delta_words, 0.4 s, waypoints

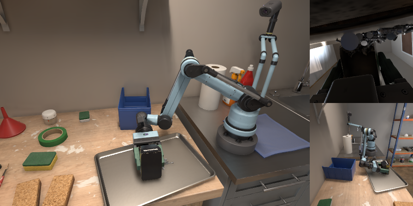R -1 484 459, 20 22 -96, 98 0 20, 71. Camera 545, 1 48 88, 100 -3 0

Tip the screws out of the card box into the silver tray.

R left 29 up 6 near 24 tipnear 8 tipright 2 close 3
